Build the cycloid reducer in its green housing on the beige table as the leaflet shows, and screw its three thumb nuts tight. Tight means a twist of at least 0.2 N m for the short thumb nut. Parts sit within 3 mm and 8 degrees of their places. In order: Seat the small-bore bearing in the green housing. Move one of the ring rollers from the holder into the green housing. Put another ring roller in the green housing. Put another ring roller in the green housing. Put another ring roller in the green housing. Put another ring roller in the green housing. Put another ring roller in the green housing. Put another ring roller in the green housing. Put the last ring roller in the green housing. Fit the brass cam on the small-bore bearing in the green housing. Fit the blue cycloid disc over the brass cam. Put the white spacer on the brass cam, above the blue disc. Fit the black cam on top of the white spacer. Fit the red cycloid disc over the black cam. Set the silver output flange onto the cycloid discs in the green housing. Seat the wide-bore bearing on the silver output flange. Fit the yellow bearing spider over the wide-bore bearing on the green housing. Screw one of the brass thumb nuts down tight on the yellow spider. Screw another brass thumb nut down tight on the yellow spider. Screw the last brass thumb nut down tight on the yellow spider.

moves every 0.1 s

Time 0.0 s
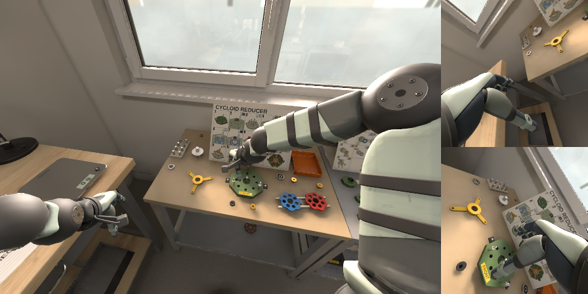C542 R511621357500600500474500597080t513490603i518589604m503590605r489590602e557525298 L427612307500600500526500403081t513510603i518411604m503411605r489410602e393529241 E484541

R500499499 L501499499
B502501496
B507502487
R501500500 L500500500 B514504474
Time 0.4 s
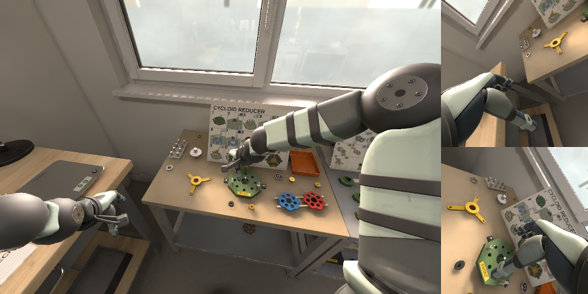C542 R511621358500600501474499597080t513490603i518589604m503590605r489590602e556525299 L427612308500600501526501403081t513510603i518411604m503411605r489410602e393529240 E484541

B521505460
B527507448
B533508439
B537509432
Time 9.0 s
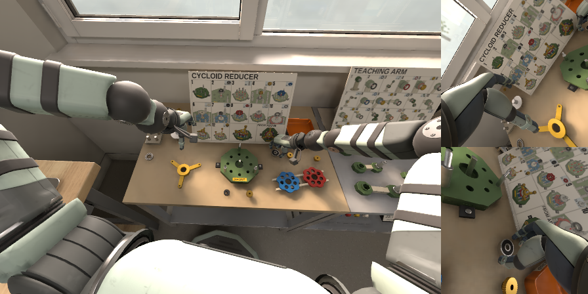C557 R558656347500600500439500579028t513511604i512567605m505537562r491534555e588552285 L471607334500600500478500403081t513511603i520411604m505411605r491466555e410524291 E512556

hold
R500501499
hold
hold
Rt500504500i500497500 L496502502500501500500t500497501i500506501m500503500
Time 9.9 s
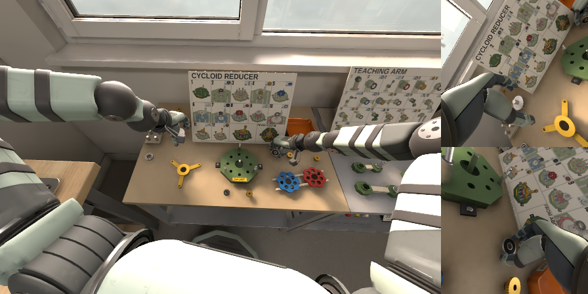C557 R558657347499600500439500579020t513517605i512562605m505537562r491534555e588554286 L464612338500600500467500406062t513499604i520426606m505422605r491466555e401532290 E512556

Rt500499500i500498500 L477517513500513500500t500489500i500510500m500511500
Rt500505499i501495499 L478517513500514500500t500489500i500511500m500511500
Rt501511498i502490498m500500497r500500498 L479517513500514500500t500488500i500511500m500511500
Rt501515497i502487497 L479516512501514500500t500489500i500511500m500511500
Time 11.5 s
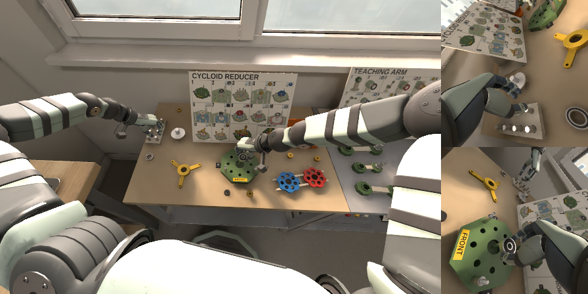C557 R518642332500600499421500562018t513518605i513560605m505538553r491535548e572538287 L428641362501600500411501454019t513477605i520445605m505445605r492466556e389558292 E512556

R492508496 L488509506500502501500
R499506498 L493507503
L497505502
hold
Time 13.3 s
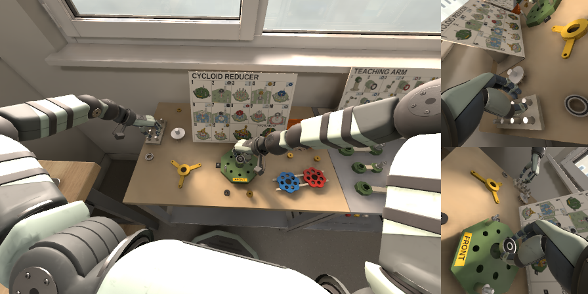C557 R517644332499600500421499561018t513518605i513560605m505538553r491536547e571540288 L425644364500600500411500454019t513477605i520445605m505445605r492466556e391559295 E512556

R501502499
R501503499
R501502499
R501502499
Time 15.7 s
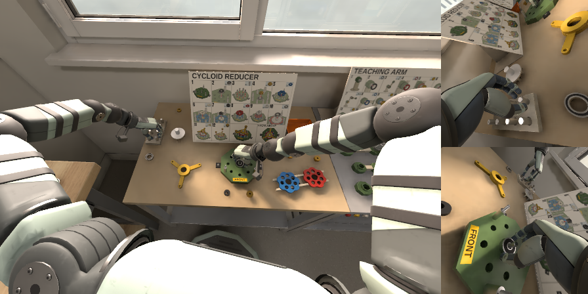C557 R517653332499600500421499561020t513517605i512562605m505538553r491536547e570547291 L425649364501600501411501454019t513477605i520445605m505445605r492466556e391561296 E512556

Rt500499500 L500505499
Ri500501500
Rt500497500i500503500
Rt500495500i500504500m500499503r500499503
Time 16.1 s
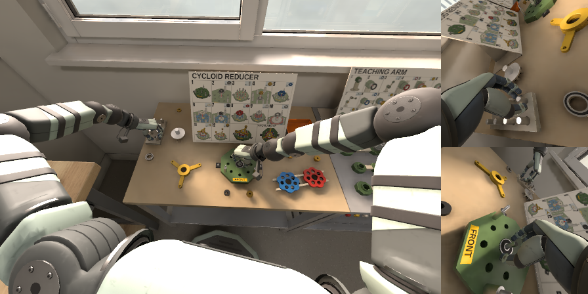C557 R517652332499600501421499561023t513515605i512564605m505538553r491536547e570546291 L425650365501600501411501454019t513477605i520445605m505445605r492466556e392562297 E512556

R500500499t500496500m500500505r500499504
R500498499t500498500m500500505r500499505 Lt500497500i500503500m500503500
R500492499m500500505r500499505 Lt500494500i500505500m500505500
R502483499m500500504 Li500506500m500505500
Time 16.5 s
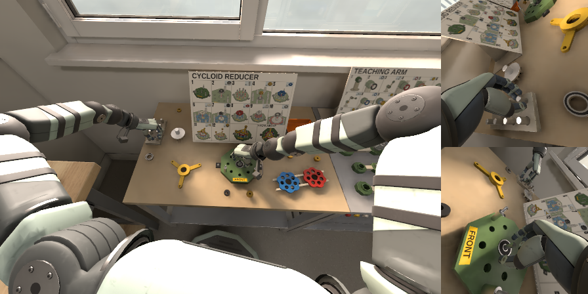C557 R517650332499600500421499561026t513512605i512566605m505537559r491534554e570546291 L425650364501600501411501454012t513473605i520448606m505448605r492466556e392562297 E512556

R506475497500502500500m500499504 Lt500495500i500506500m500505500
R513470496500504500500r500500501 Lt500495500i500506500m500505500
R524467493500506500500 Lt500497500i500506500m500505500
R535468491500508500500r500500501 Lt500500499i500501500m500505500
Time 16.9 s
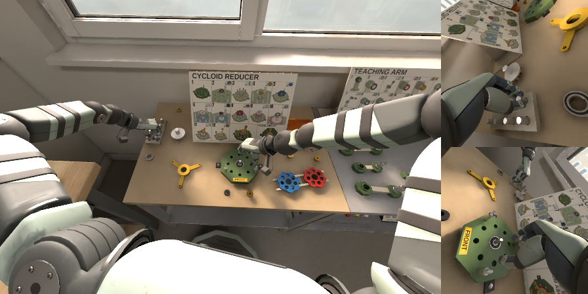C557 R525638330499600501425499566026t513512605i512566605m505536562r491534555e574536284 L425650365501600501411501454006t513471605i521453606m505453606r492466556e392562297 E512556

R543474489500509500500e530480470 Lt500494498i499503498m500502499
R547480488499509500500 Lt501489497i499505498m500502498r500500498
R549485487499508500500 Lt501488497
R549488487500508500500 L501495499t501490497m500503498r500500497
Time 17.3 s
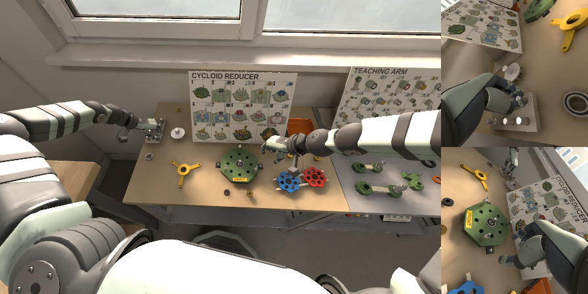C557 R544630325500600500434500575026t513512605i512566605m505536562r491534556e587528271 L425649365501600501411501454004t512469605i521453606m506452606r492466554e391562297 E512556

R549491488500508500500 L501488499i498505498
R550494488500508500500 L505479498r500500498
R547497488500508500500 L515474495
R543499489500507500500 L528474492r500500498e499490496
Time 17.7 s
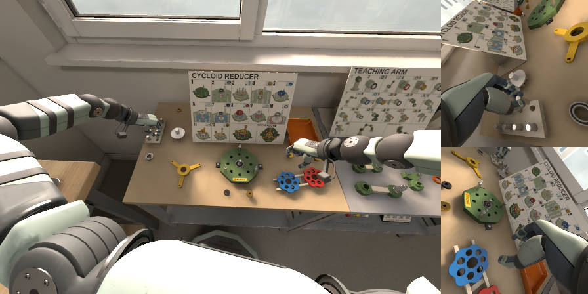C557 R564628321499600500444499583026t513512605i512566605m505536562r491534556e598527258 L429641364501600501411501454004t512469605i520453606m506452605r492466552e391559295 E512556

R536501491500505500500 L541478490
R527504493 L550483488
R517506496500501499500 L554488487t502491497i499506498m499504498r500500498
R508506498 L555491487
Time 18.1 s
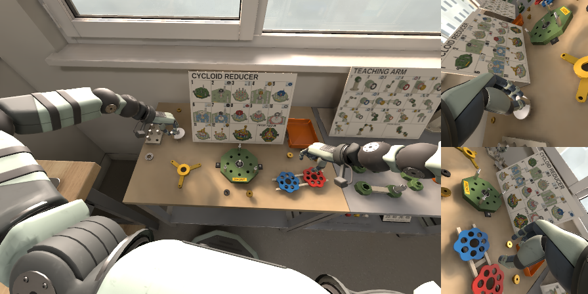C557 R574630319500600500447500585026t513512605i512566605m505536562r491534556e602529253 L450635359501600501411501454004t512469604i520453606m505453605r492466550e392554296 E512556

R503504499 L553493486r500499498
L554494486m500504498r500499498
L554496486t502490497e525495520
L554497486i498507498r500499499e528496521
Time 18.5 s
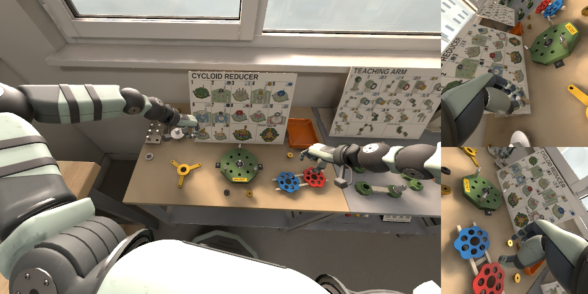C557 R574630319500600500447500585026t513512605i512566605m505536562r491534556e603529253 L472633353501600501411501454004t513469604i520453606m505453605r492465547e401551303 E512556

L555498486e534495522
L554499487i498507497m500505498r500499499e537495521
L554501486e541498521
L553503486t502489496i499507497e543500520
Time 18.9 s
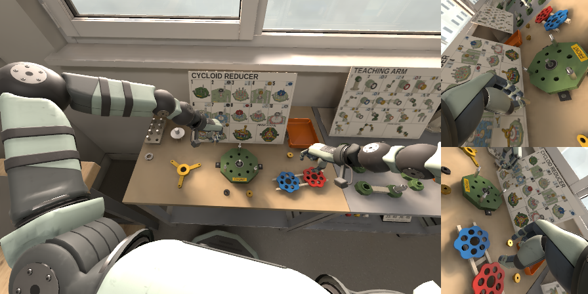C557 R574630318500600500447500585026t513512605i512566605m505536562r491534556e603529253 L495633347501600500411501454004t513470605i520453606m505453605r492464547e416548311 E512556

L554504487e545501518
L553507487e547504516
L550509487e547507513
L545512488
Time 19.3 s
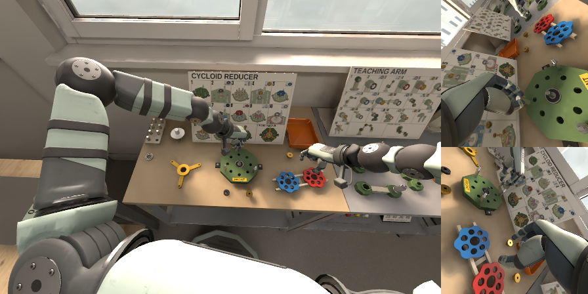C557 R574631318500600500447500585026t513512605i512566605m505536562r491534556e602529253 L518637342501600500411501454004t513469604i521453606m505453605r492464546e435549318 E512556

L536514491
L524515494
L512515496
L503511498
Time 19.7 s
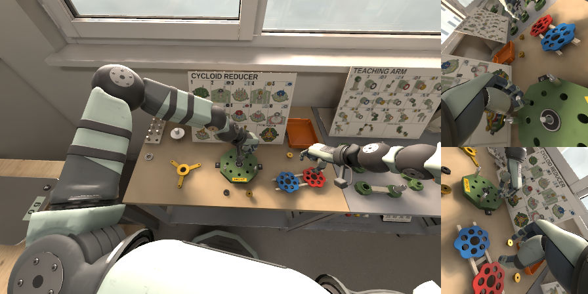C557 R574631318500600500447500585026t513512605i512566605m505536562r491534556e602529253 L527644340501600500411501454004t513469604i521453606m505453605r492464546e447554320 E512556

L500505499
L499501499
hold
R499499499
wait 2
R498499499 L498499500
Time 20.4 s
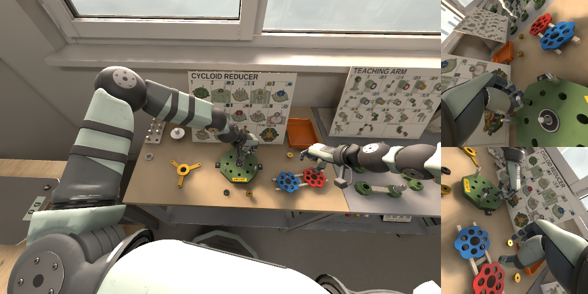C557 R574630318500600500447500585026t513512605i512566605m505536562r491534556e602529253 L527645340501600500411501454004t513469604i521453606m505453605r492464546e447555320 E512556

L497499500
R498499499
hold
hold
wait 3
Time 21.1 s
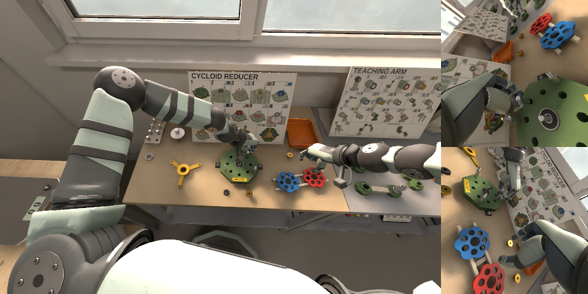C557 R574630318500600500447500585026t513512605i512566605m505536562r491534556e602529253 L526645340501600500411501454004t513469604i521453606m505453605r492464546e447555320 E512556

L499500499501500499500
L498502497501500497500
L498503497501500496500
L498503498
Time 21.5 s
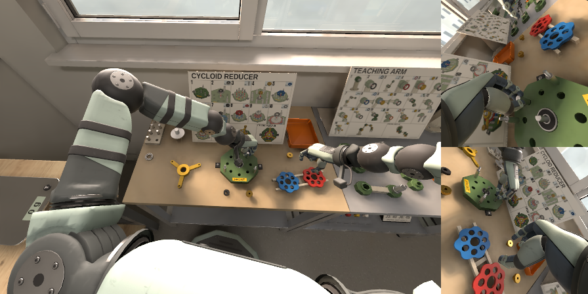C557 R574630318500600500447500585026t513512605i512566605m505536562r491534556e602529253 L526646339505600501411505454004t513469604i521453606m505453605r492464546e445556320 E512556

L499502499
L499502499
L500502499
L499503499
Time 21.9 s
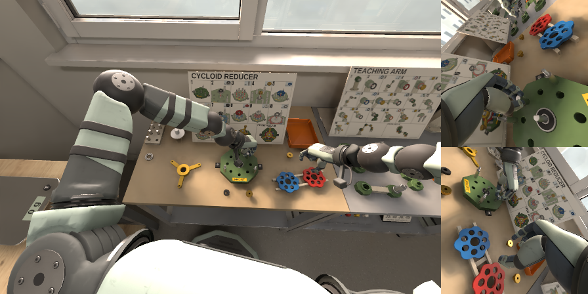C557 R574630318500600500447500585026t513512605i512566605m505536562r491534556e602529253 L526647339505600501411505454004t513469604i521453606m505453605r492464546e445557321 E512556

L499504499
L499504499
L499503499
hold
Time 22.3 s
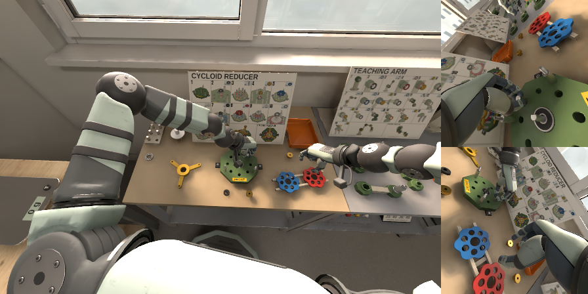C557 R574630318500600500447500585026t513512605i512566605m505536562r491534556e602529253 L526648339505600501411505454004t513469604i521453606m505453605r492464546e445558321 E512556

hold
Lt501492497i498506498m500504498
Lt500497499i499502499m500501499
Lt500501500i500499500m500499500
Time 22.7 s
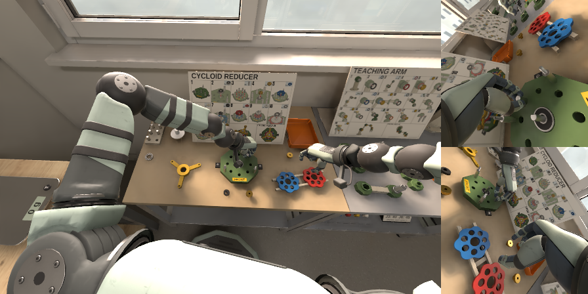C557 R574630318500600500447500585026t513512605i512566605m505536562r491534556e602529253 L526648339505600501411505454005t512470604i520452606m505453605r492464546e445558321 E512556

hold
Lt500501500i500499500m500499500
Li500499500m500499500
Lt500503500i500497500m500497500
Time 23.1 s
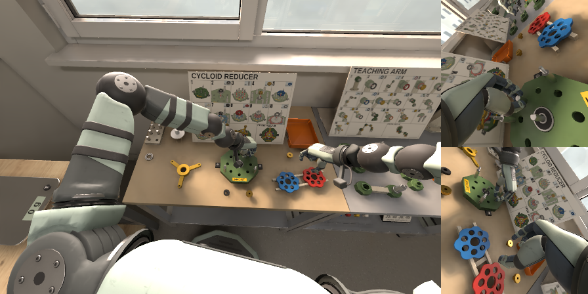C557 R574630318500600500447500585026t513512605i512566605m505536562r491534556e602529253 L526649339505600501411505454008t512471604i521451606m505451605r492464546e445558321 E512556

Lt500506500i500492499m500493500r500501503
Li500494499m500493500r500501504
Lt500503500m500496500r500501504
L500498500i499500500r500501505
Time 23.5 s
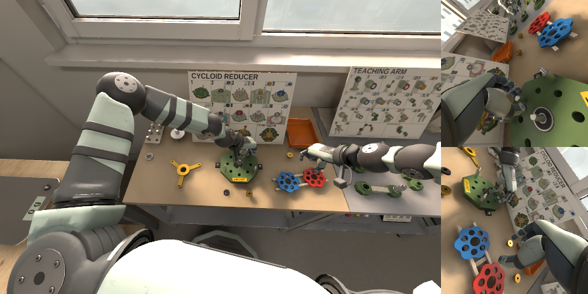C557 R574630318500600500447500585026t513512605i512566605m505536562r491534556e602529253 L526649339505600501411505454019t512477604i521444605m505444605r492465551e445559321 E512556

L500491500r500501504
L498482500r500501504
L489474502
L478471506e475484494
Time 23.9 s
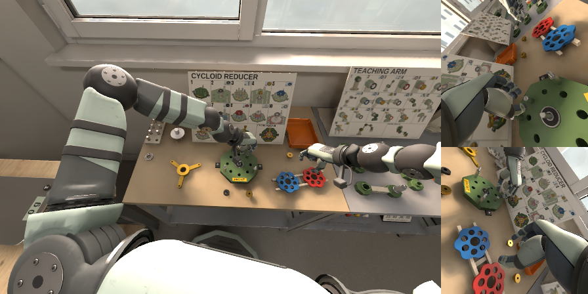C557 R574630318500600500447500585026t513512605i512566605m505536562r491534556e602529253 L524641340505600502411505454019t512477604i520445605m505444605r492466555e443554320 E512556

L464475511e464487492
L452482515e457489489
L446489517499500501500e456495488
L445494517
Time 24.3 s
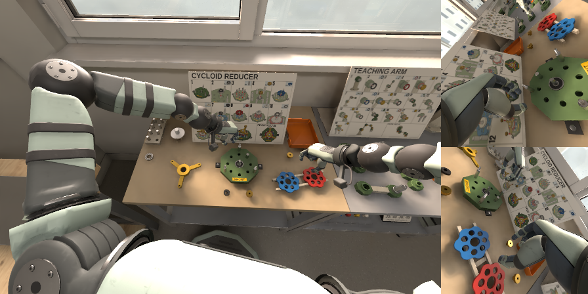C557 R574630318500600500447500585026t513512605i512566605m505536562r491534556e602529253 L504634347504600501411504454019t512477604i520445605m505444605r492466555e426549315 E512556

L445499517
L445501517500500501500
L445502517
L445503517500500501500
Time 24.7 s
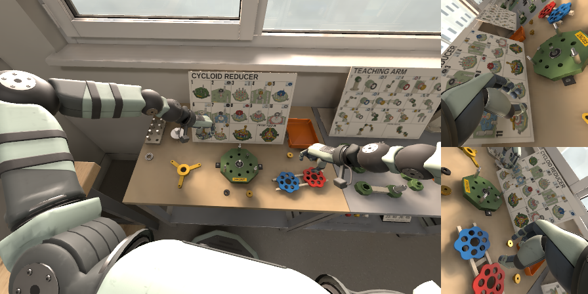C557 R574630318500600500447500585026t513512605i512566605m505536562r491534556e603529253 L481635355503600501411504454019t512477604i520445605m505444605r492466555e410550309 E512556

L445505517e474510486
L445506517500500501500e478511488
L445508517499500502500e483510490
L447508517
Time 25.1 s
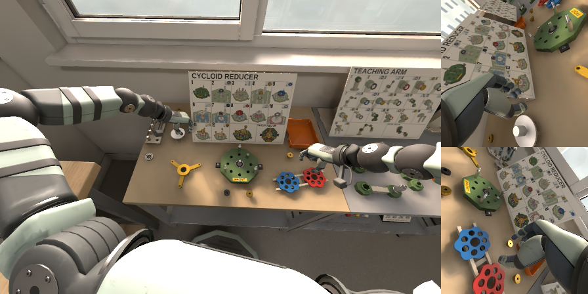C557 R574630318500600500447500585026t513512605i512566605m505536562r491534556e603529253 L458637363502600501411502454019t512477604i520445605m505444605r492466555e400554303 E512556

L446509517
L446509517500500501500
L448510516
L452511515500500501500
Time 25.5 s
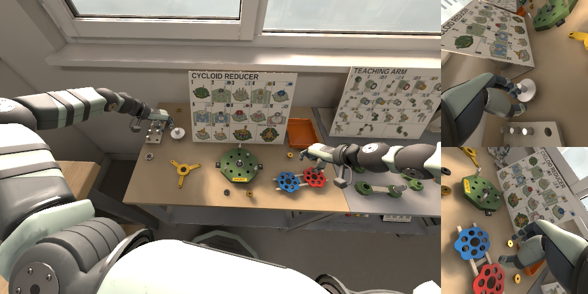C557 R574630318500600500447500585026t513512605i512566605m505536562r491534556e603529253 L436642370501600500411501454019t512477604i520445605m505444605r492466555e397558301 E512556

L460511512
L470511509
L484514505
L495515501
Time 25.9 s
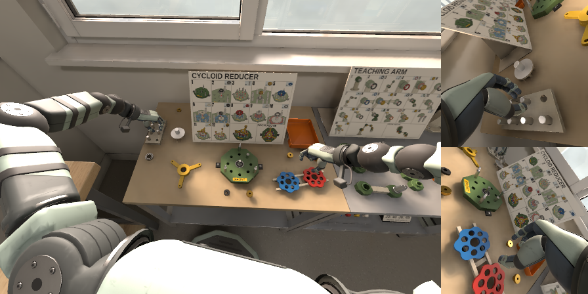C557 R574630318500600500447500585026t513512605i512566605m505536562r491534556e603529253 L425648374501600500411501455019t512477604i520445605m505444605r492466555e398563303 E512556

L500510499
hold
hold
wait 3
L502499499
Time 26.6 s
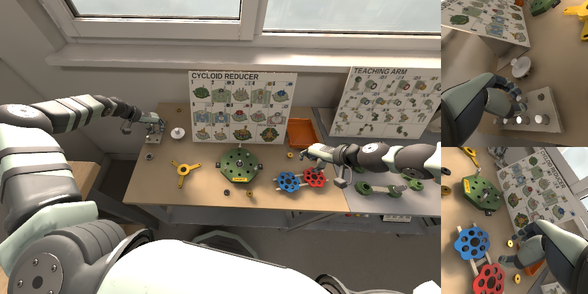C557 R574630318500600500447500585026t513512605i512566605m505536562r491534556e603529253 L425650374501600500411501454019t512477604i520445605m505444605r492466555e398564304 E512556

hold
hold
hold
Lt500497500i500502500m500503500
Lt500495500i500504500m500505500
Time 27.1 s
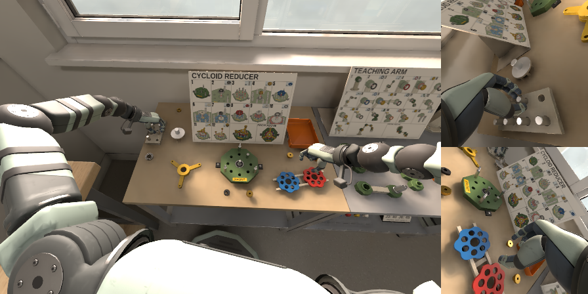C557 R574630318500600500447500585026t513512605i512566605m505536562r491534556e603529253 L426650374501600500411501454017t512475604i520446605m505446605r492466555e398564304 E512556

hold
Lt500495500i500504500m500505500
Lt500496500i500504500m500505500
Lt500496500i500504500m500505500
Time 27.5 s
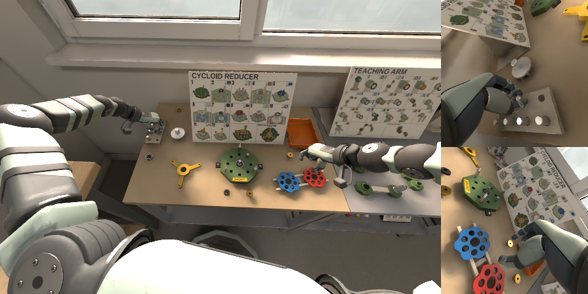C557 R574630318500600500447500585026t513512605i512566605m505536562r491534556e603529253 L426650374501600500411501454007t512471605i520451605m505452605r492466555e398564304 E512556

Lt500501500m500505500
Lt501495498i500501499m500501499
Lt501490497i500502499m500502498r500500498
Lt501486495i499503498m499503497
